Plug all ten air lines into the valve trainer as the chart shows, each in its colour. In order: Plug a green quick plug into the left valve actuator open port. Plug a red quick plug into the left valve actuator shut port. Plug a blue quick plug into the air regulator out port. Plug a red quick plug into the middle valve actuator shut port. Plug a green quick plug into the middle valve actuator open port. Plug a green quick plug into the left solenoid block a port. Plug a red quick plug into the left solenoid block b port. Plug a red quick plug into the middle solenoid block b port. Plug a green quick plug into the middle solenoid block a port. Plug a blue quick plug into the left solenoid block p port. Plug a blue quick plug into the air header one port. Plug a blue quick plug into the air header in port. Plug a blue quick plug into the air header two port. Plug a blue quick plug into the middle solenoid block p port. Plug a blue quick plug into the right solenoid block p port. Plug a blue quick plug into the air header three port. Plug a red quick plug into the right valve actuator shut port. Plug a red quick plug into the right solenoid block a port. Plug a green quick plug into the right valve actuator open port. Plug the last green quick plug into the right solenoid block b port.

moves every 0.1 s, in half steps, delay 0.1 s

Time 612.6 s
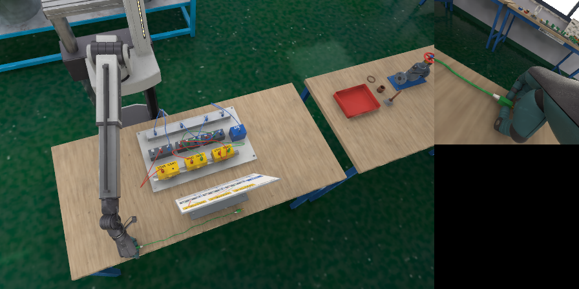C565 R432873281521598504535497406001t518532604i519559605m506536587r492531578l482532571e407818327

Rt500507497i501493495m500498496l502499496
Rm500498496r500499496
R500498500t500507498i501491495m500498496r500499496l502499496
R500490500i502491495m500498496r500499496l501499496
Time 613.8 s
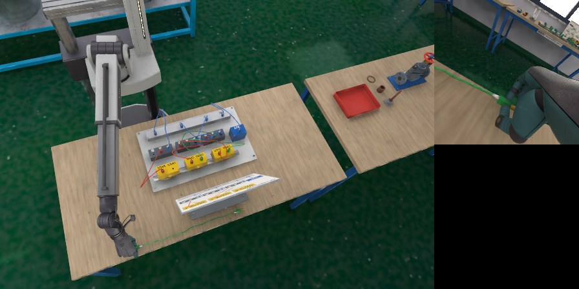C565 R432864281521598504535496407000t518535604i519558604m507532573r492528567l483530558e407810328

R498500501
R482496498r499501498
R464494494
R441492489500502500500
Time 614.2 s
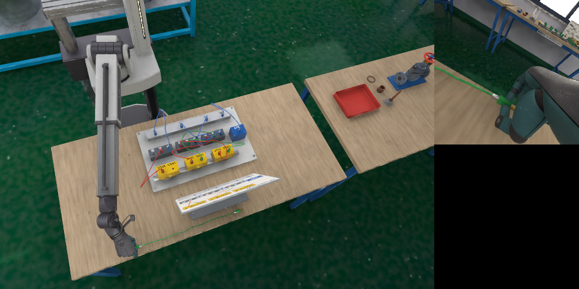C565 R429864281521598504535497406000t518535604i519558604m507532573r492529566l483531558e404810327

R426490488500506500500
R411488489500508500500
R405488490500508500500
R401488491500508500500
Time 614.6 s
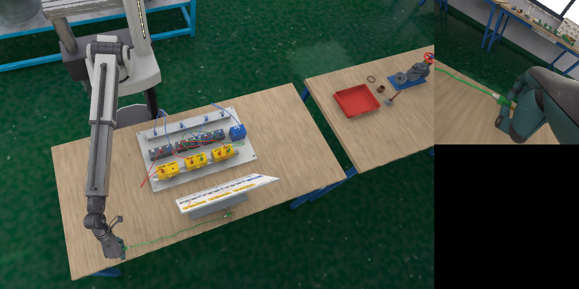C565 R413862279521598503531496405000t518535604i519558604m507532573r492529566l483531558e389808327

R400488494500510500500
R399490498501510502500
R399490502501508502500
R399492509501508502500
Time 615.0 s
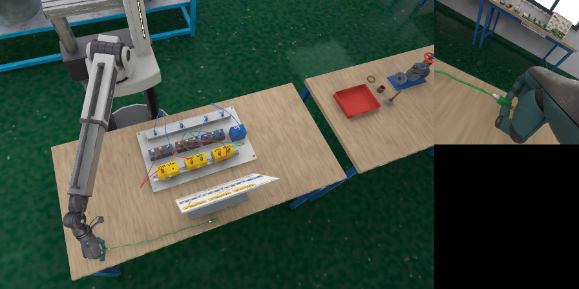C565 R392860278521598502525496403000t518535604i519558604m507532573r492529566l483531558e372806328

R400492513500510500500
R402494516500510500500
R401494521500510500500
R403496526501510502500
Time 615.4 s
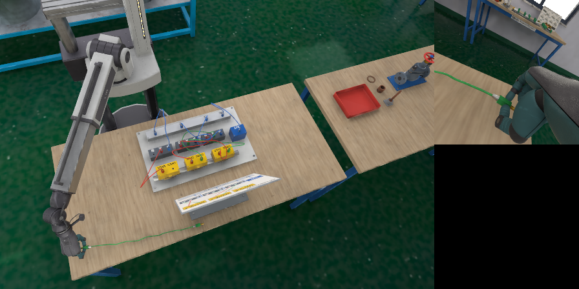C565 R371858282521598500519496402000t518535604i519558604m507532573r492529566l483531558e356805332

R405496530501508502500
R407496536501508502500t500503497
R409496541500510500500t499502498
R413498546500510500500
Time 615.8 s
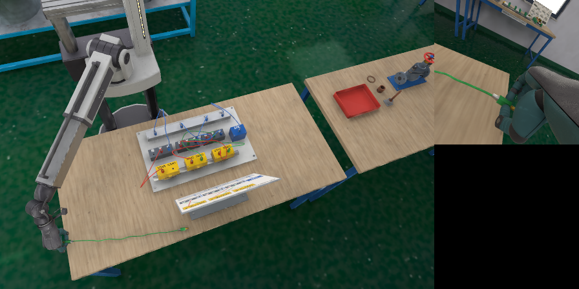C565 R351857289521598499512496401000t518535604i519559604m507532573r492529566l483531558e340804340

R415498552500508500500
R418498557503506501500r500500498
R422498562503506501500
R426500565501508502500t500502497
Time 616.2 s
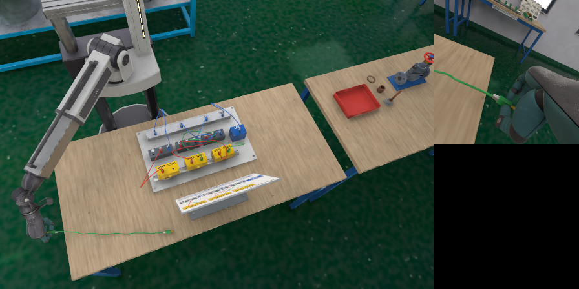C565 R333857300521598498506496400000t518535604i519559604m507532573r492529566l483531558e327803352

R430500572500508500500
R438502576500508500500m500501499
R444502580503506501500
R450502586503506501500t500503498i501495498m500500499r500500498
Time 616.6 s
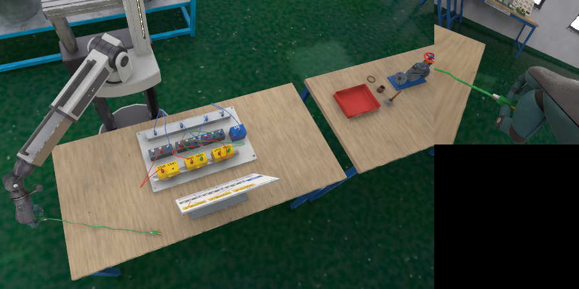C565 R319857316521598496500496400000t518535603i519559604m507533572r492529566l483531558e317803368

R456502590t500504497i501494497m500500499l501500500
R465504591500500500500t500505496m500500498r500500497
R474504594500496500500t500506495i501493496
R486506596503494501500t500507495i502492496
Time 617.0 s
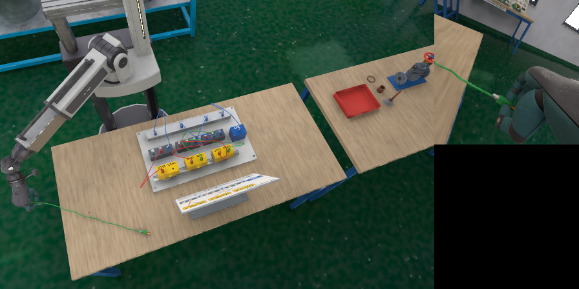C565 R310857335521598495499496400000t518536604i519559604m507533571r492529565l483531557e311804386

R497508599503494501500
R510510598502494499500
R519512595502494499500
R535514592502490499500
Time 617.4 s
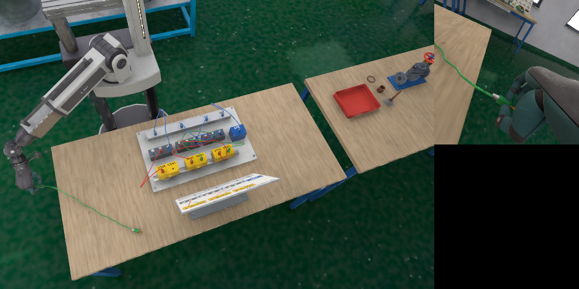C565 R310859356521598496503496400000t519536604i520558604m507533570r492529564l483531557e313805405

R548516585502486499500
R557520575502484499500
R560524566503484501500
R554530549503484501500
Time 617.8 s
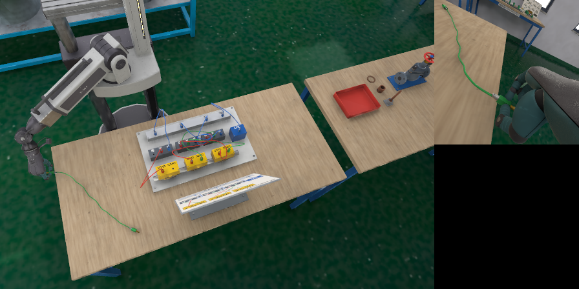C565 R320863374521598498512496401000t519536604i520558604m507533570r492529564l483531557e321807419

R545532531502486499500
R531532516502488499500
R522528507502492499500t500505495i500494497l501500500
R513524502500494500500t499502496i499497498
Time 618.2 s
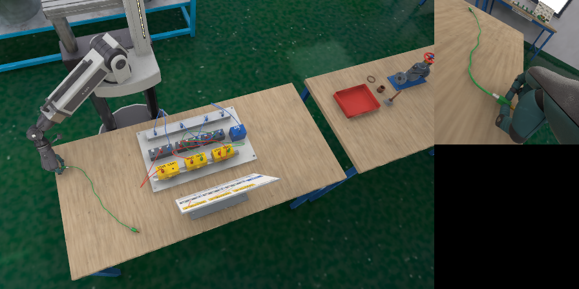C565 R328869380521598501521497402000t519536604i520558604m507533570r492529564l483531557e325812421

R511518500500496500500t499501497i499498499l500500501
Ri500497499m500500501r499500499l500500502
hold
Rt500503497i501496499l501500501
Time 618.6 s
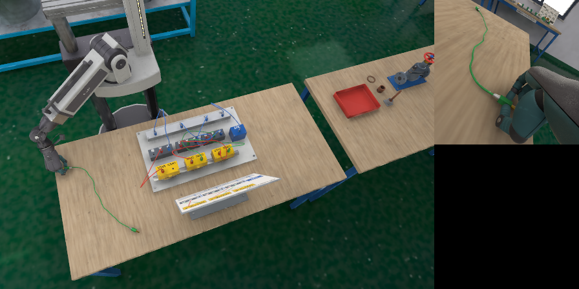C565 R330872381521598501523496403000t518536603i519559604m507533571r492529564l483531557e326814421

Rt500504497i501495499
Rt500504499i500496499r500500499l501500500
Rt500501499i500499499l500500501
Rt500499500i500501500r499500500l500500501
Rt500498500r499500500
Ri500501501r500500499
R502504499t500498501i500501501r500500499
Rt500496501i499503501
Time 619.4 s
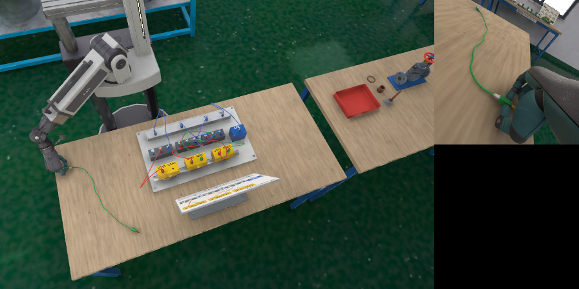C565 R330872381521598501523496403000t518534603i519560604m507533571r492529565l482531557e326814421

Rt499492500i499508501m500500504r500500503l500500503
Rt499491501i498511501m500501506r500501507l501500505
Rt499493502i499507501m500502510r500501505l500501509
Rt499495500m500503509l500501505
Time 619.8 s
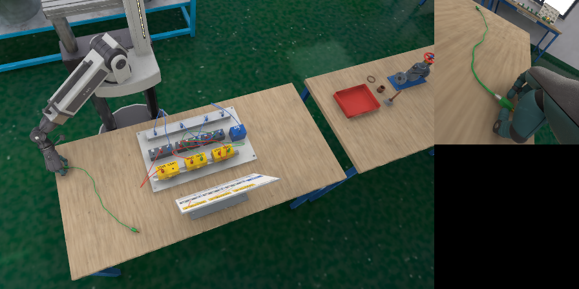C565 R330872381521598501523497403010t517526604i517570605m507533576r492529570l482531561e326814421

Rt498497500i500499500m499502508r500501503
R501500497t499497500m499501503r500501503l500501502
R501492497m500501503l500501503
R499480498m500501503r499501503
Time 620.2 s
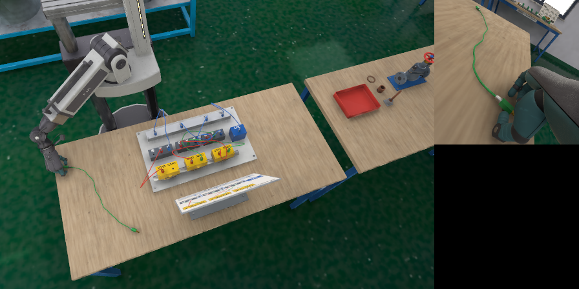C565 R330872381521598502523497403015t516523604i517570605m506535584r492530574l482532565e326813421

R495464498t501502500r499501503l500501502
R490454497t501503500l500501502
R488450496r500500502
R485454495
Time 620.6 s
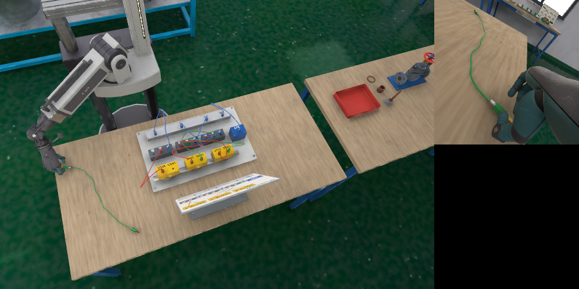C565 R328864380521598501523497403014t517525604i517570605m506536587r491531577l481533568e325806421

R490472495
Rl501500502
hold
hold
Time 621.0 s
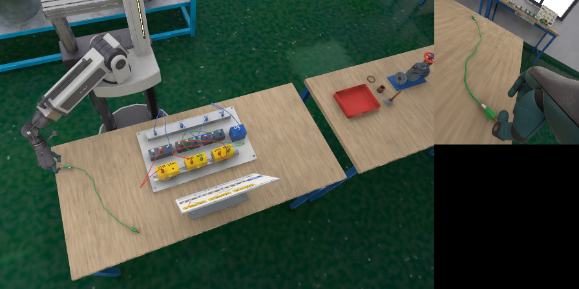C565 R327859380521598502523497403013t517526604i517570605m506536587r491531578l482533570e323803421

R509490488498496501500t500503500i500496500
R522478477494494502500t500505500i500495500
R539476460488494502500i501495500l500500501
R552482445478496499500
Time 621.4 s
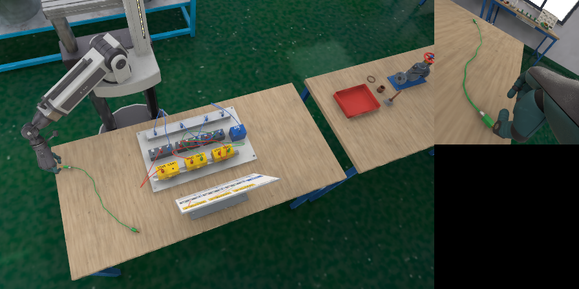C565 R331856375520598498526493404007t517530604i518566605m506536587r491531579l482533570e327801418

R564492430467504497500t500502500i500498499
R573498420459512493500
R578502415456520490500t500499499i500497498m500500499r500500499
R581506413458526490500t500499500i500499500m500501500
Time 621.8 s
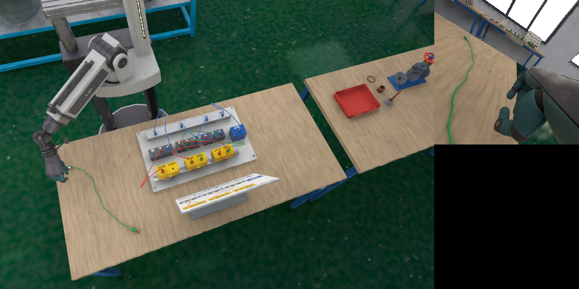C565 R345855358522593472519468407004t517531604i518564604m506536587r491531579l482533570e339807415

R587508416464530489500t500500499i500499500m500501500
R590508421473532491500t501505498i501496498m500499498r500499497l501499498
R593506426481534490500t500501500i500501500m500500501r500500499l500500501
R593502435488534491500t500500501m500500501l500500501
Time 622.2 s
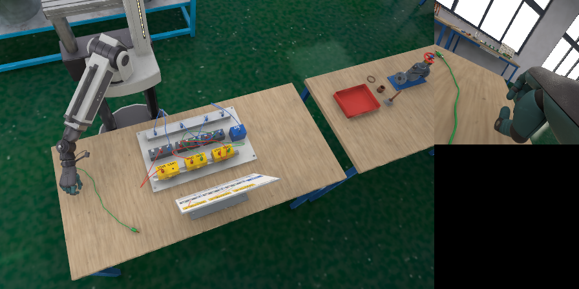C565 R363855341519584450496449414000t518533603i519561603m506536585r491531578l482532569e360816409

R594498443498532490500
R591498450506528487500
R566500466507520489500
R539500479506510494500
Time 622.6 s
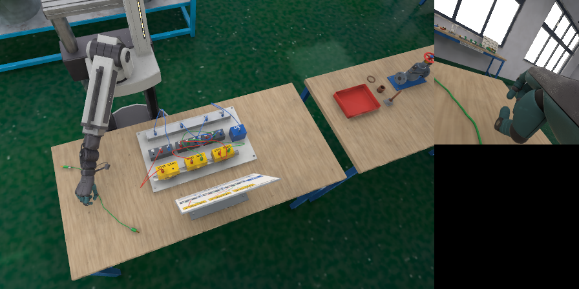C565 R380855331515584448476452416003t517532604i518564604m506537587r491531578l482532570e379815402

R525500487507506495500
R523502487506506494500
R523502487506504494500
R521500486505504496500
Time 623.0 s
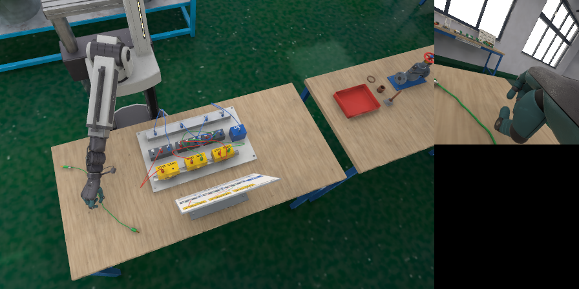C565 R385855328516586451470457415003t517532604i518564604m506537587r491531578l482532570e384814399

R520498484505506496500
R521500482506506494500
R538504469515508488500
R557510456523508481500
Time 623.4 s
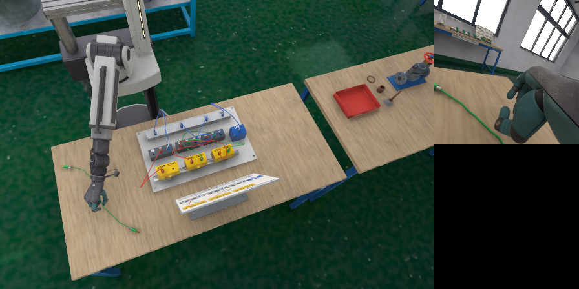C565 R390856324517587455464463415003t517532604i518564604m506537587r491531578l482532570e389813394

R573514444531506474500
R580518439534504471500
R577520442530500472500
R567520450522496479500
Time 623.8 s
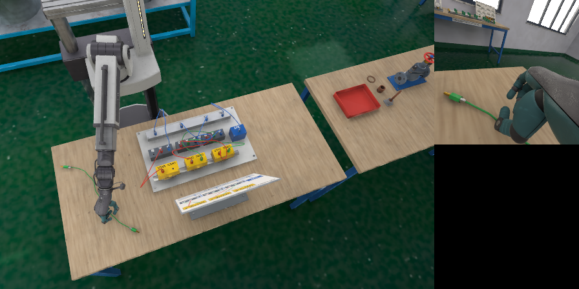C565 R406859313534590474456490410003t517532604i518564604m506537587r491531578l482532570e398810376

R552522462514494486500
R535524474509494495500
R522522486
hold
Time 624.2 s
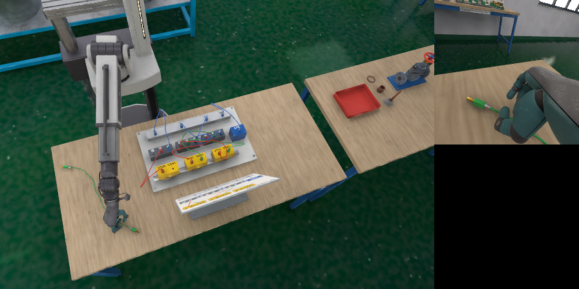C565 R415864308540590482460500409003t517532604i518564604m506537587r491531578l482532570e402812367

R501504497
hold
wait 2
R517506494
R534512488
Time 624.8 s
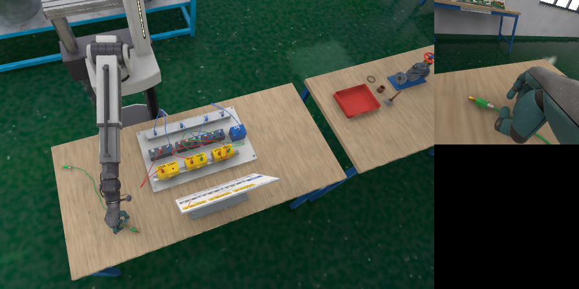C565 R415865307540590482459499409003t517532604i518564604m506537587r491531578l482532570e404813366

R535520485
R526526489502498499500
R515528495
R508524497
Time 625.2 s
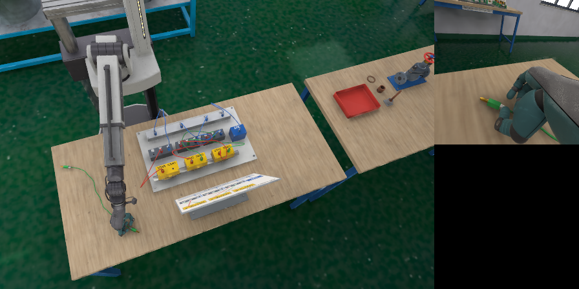C565 R422869305540590483460500408003t517532604i518564604m506537587r491531578l482532570e408817363

R504518499
R501516497
hold
hold
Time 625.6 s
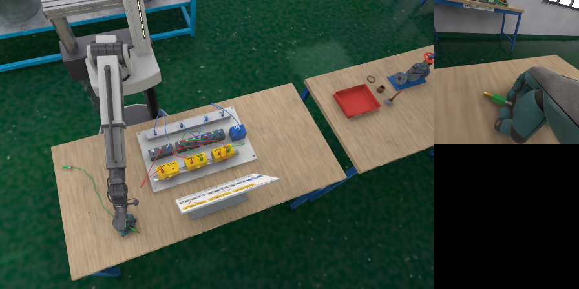C565 R423873305540590483460500408003t518532604i518563604m506537587r491531578l482532570e408820363

Rt500501500i500499500
Rt499505501i500496500
hold
Ri500496500
Ri501495499
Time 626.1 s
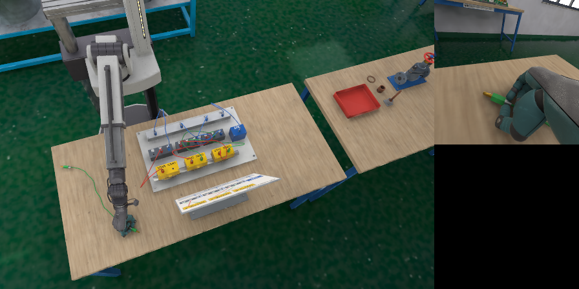C565 R423873305540590483460500408000t518536604i519560604m506537587r491531578l482532570e408820363

Rt500502500
Rt500499499i500499499
Rt500502497i501497497m500499497r500499497l501500498
Rt500506496i501494496m500498496r500499496l502499496
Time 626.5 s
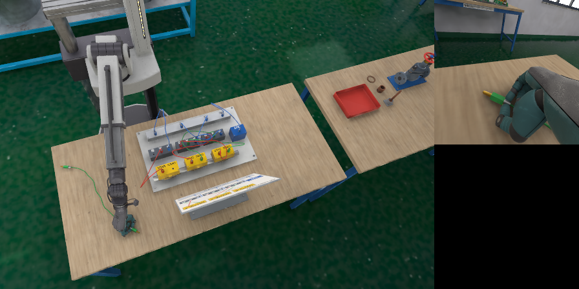C565 R423873305540590483460500408000t518536603i519558603m506536586r491531578l482532570e408820363

Rt500507496i501493496m500498496r500499496
Rt500508496i501492496m500498496r500499496l502499496
R502496499t500509496m500498496r500499496l501499496
R502488499m500499496r500499496l501499496
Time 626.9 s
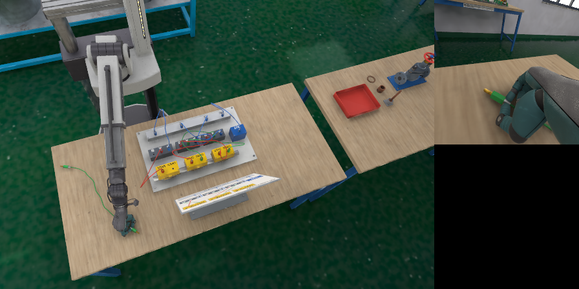C565 R423873305540590483460500408000t518537604i519556602m506534581r491530573l483531564e409819363

R499480498t500508496i501495498m500499496r500499496l501499496
R497474499t500505496i500497499m500499496r500499496l501500497
R496468499t500504497i500498500m500499496r500499496
R494464502m500499496r500499496l500501499
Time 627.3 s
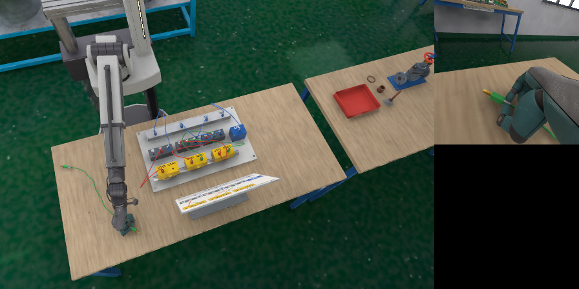C565 R422867305540590483460500408000t518537604i519556603m507533576r492529569l484530560e408815363

R494476502m500500496l500501499
Rr500500497
hold
hold
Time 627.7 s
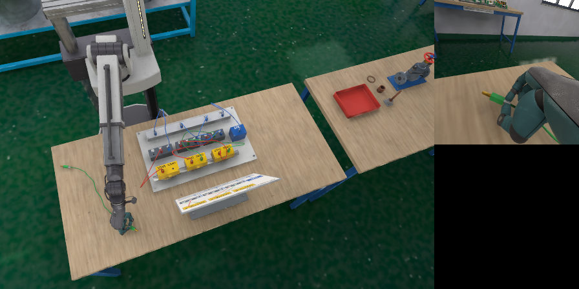C565 R422864305540590483460500408000t517538603i519557604m507533573r492528567l483531558e408812364

hold
R500484500
R501466502
R501450504
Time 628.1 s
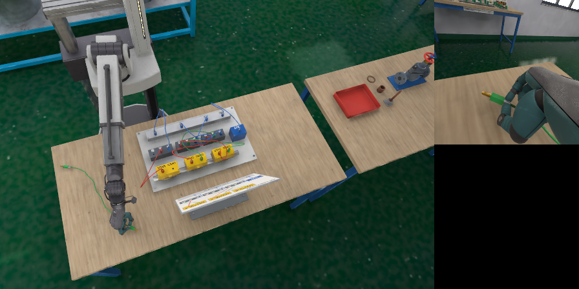C565 R422861305540590483460500408000t517538603i519557604m507533572r492528567l483531558e408809364

R501440508
R501426515
R502418523
R505416530t501503498i501496498r500501498
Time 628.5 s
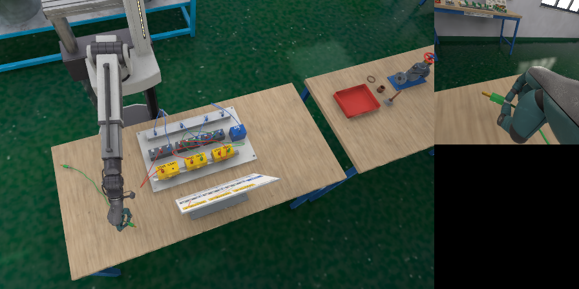C565 R422846309540590483460500408000t517538603i519557604m507533572r492528567l483531558e408797368

R506418534t501504497i501495497m500500499
R508420540t501505497m500500498r500500497
R509424543t501506496i501494496r500500497l501500500
R509434542t501507496i501493496
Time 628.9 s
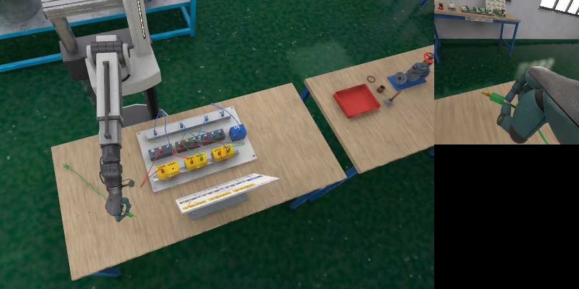C565 R424829317540590483460500408000t518538603i519556604m507533571r492529566l483531558e409782377

R508448535t501508495i502491494m500500499
R506472521t501508496
hold
R499500498t500506497i501494496l500501500
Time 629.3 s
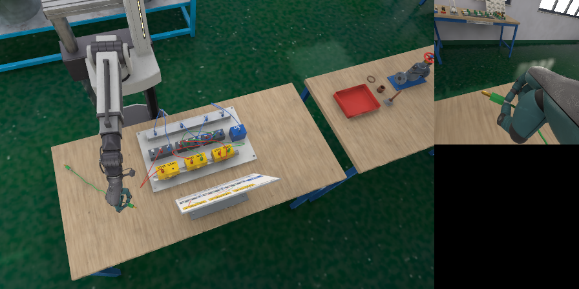C565 R425822322540590483460500408000t518538603i520556603m507533570r492529565l484531557e410776382

Rt500504498i500496498
Ri501496498m500500501l500500501
Rl501499502
Rm500500502
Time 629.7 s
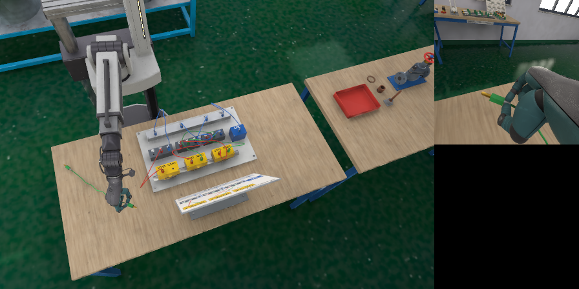C565 R425822322540590483460500408000t517538604i520556603m507533571r492529564l483531557e409776382

R499502498
hold
hold
hold
B497498500
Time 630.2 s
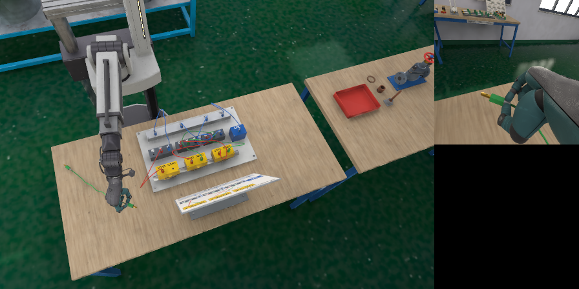C565 R425822322540590483460500408000t517538604i520556603m507533572r492529565l483531557e409776382

B486493500
B472486500
B459480499
B453476499
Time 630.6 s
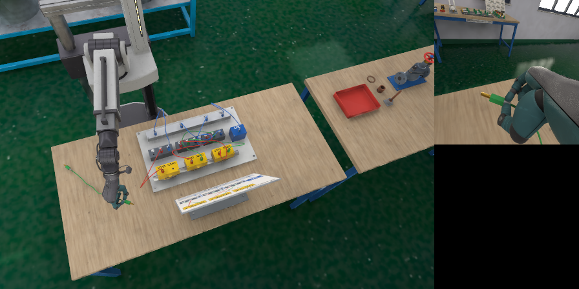C565 R416822330540590483460500408000t517538604i520556603m507533572r492529565l483531557e401776390

B452476499
B456478500
B466483500
B480490500
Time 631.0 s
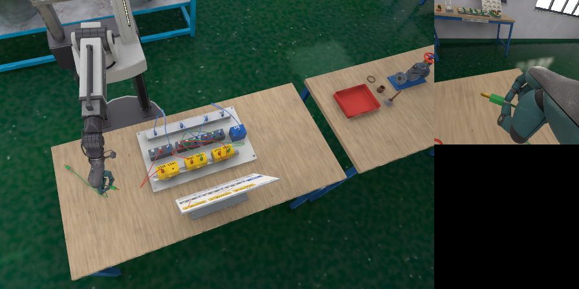C565 R401821344540590483460500408000t517538604i520556603m507533572r492529565l483531557e386776403

hold
hold
hold
hold
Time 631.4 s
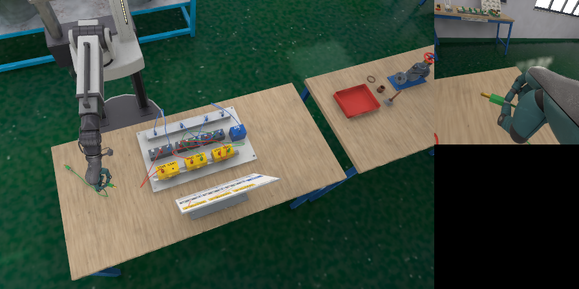C565 R400822344540590483460500408000t517538604i520556603m507533572r492529565l483531557e385777404

hold
hold
hold
R507478519
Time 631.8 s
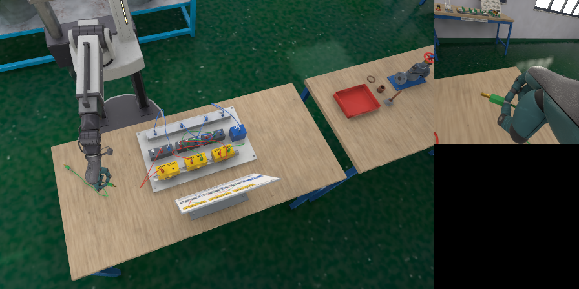C565 R400822345540590483460500408000t517538604i520556603m507533572r492529565l483531557e384776405

R512452540
R523434551
R532428548t501505497i500495497
R545426543t501506497i501494496m500500499
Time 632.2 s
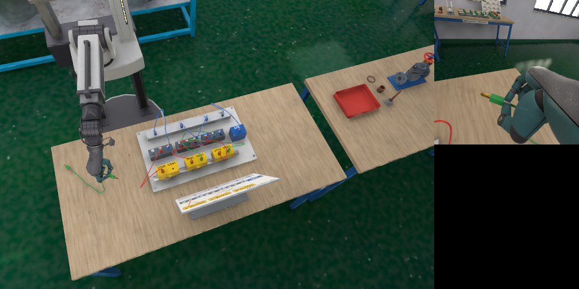C565 R404810354540590482460500408000t517538604i519556603m507533572r492529565l483531557e388766414

R558430537499498503500t501507496i501493496
R571438532496492508500i502492496m500500498l500501500
R581448530493486515500t502509495i502492495
R585462529488478526500i502491495
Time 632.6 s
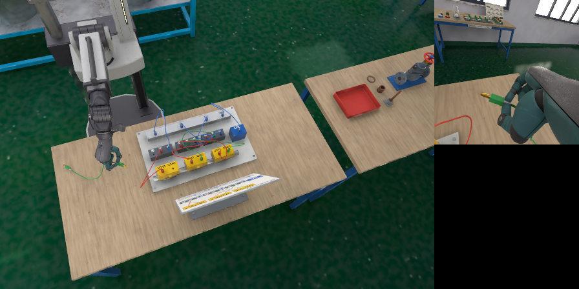C565 R418796362535592482464495407000t517538604i522555603m507533570r492529564l483531557e399756421

R583476530486474533500i500491494l501500500
R578490527485472535500t502508496i497494496
R571500526485470535500t502505497i497497497r500500498
R564508524483470536500t501505498i500496498r500500499l500500501
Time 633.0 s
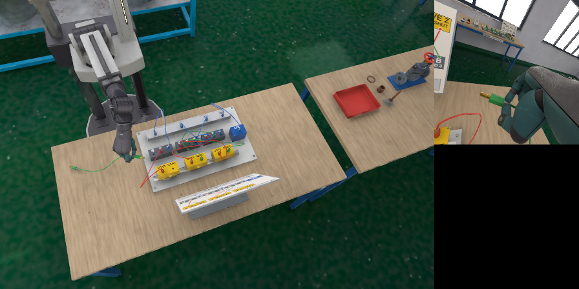C565 R434794367515596477487478403000t517538604i520555603m507533570r492529564l483531556e415755428

R557512522483470536500t501505497m500500501l500500502
R554516519483470536500m500500502
R549520518485470535500r499501500l501500502
R546524515485472535500
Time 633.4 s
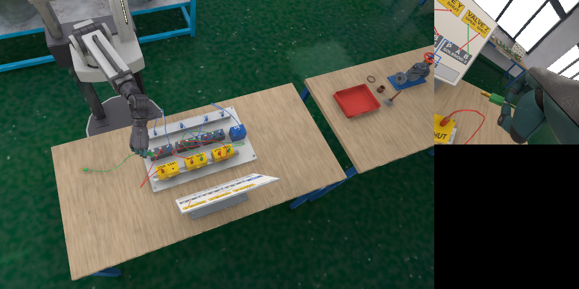C565 R445797372495594466515467407000t517538605i519555603m507533572r492529564l483531557e425760434

R541526515485472535500
R539528514483470536500
R534530513483470536500
R531530510483470536500
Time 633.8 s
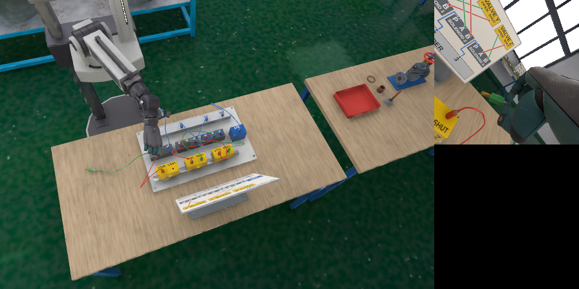C565 R453802374479585452544465417000t517538605i519555603m507533572r492529565l483531558e432768439

R529532509485472535500
R528532507485472535500
R527532503483470536500
R524534502483470536500
